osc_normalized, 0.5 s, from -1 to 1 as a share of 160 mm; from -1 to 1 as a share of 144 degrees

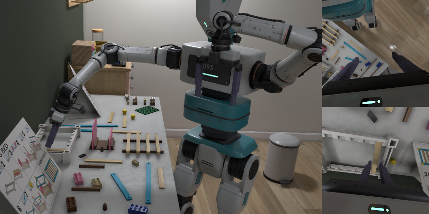R 553 -529 80, 24 -25 -94, 74 68 1, 31. L 340 151 418, 0 0 -100, 0 100 0, 128. Base. Camera 1367 714 772, -75 -58 -33, -63 78 6

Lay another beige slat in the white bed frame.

[-0.393, 0.486, 0.185, -0.001, 0.001, -0.005, 0.35, 0.000, 0.000, 0.000, 0.000, 0.000, 0.000, -1.00, 0.000, 0.000, 0.000]
